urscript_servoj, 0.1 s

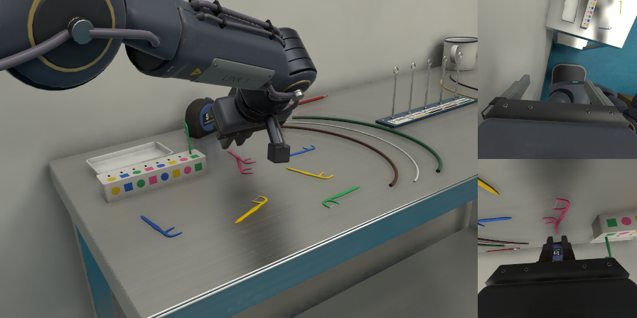R joints -7 82 -5 29 36 59 93, 726 39 830, 18 72 -67, -97 24 0, 16. L joints 41 -27 47 99 -1 92 3, 289 194 1176, 17 0 -99, 0 -100 0, 110. Torso joints 465. Camera 289 -514 1089, 58 72 -39, 76 -65 -6
servoj([-0.1219, 1.4268, -0.0903, 0.5039, 0.6230, 1.0364, 1.6220]) # right
rq_move(218) # right
servoj([0.7168, -0.4781, 0.8276, 1.7204, -0.0124, 1.6024, 0.0457]) # left
rq_move(0) # left
set_torso([0.465])

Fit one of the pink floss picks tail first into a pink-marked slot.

servoj([-0.1193, 1.4382, -0.0886, 0.4994, 0.6237, 1.0314, 1.6168]) # right
